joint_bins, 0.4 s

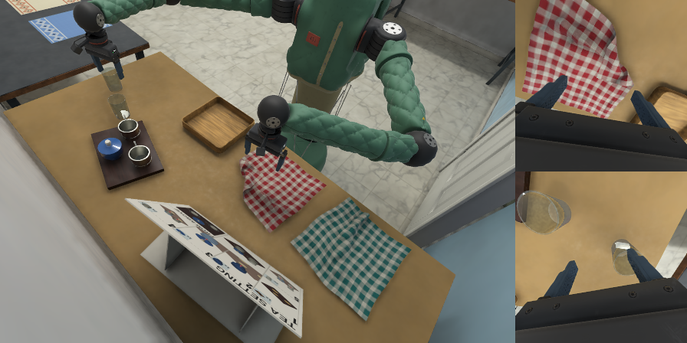R joints 80 68 -71 86 85 -100 6, 794 -632 925, -1 0 -100, 17 -99 0, 85. L joints 82 32 -72 96 -96 103 -118, 813 87 932, 0 0 -100, 0 -100 0, 110. Torso joints 542. Base. Camera 1325 276 1618, -54 -21 -81, -51 85 12

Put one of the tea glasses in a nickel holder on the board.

123 140 131 126 129 131 112 198 128 128 128 128 128 128 128 255 128 128 128 128
